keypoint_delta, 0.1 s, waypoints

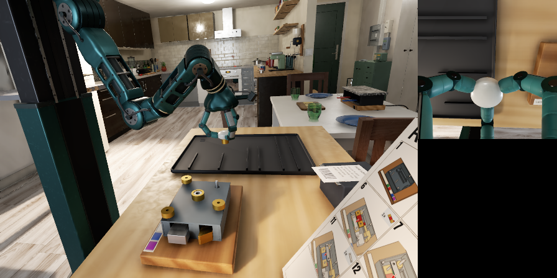R 31 237 687, 5 100 2, -64 5 -77, 33, tips 0 -26 135, 22 12 135, -21 12 135. Base. Camera 1154, -2 33 95, 100 7 0

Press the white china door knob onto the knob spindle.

R489491417495502480504500512t500519488i476486481m524486482 B500500500
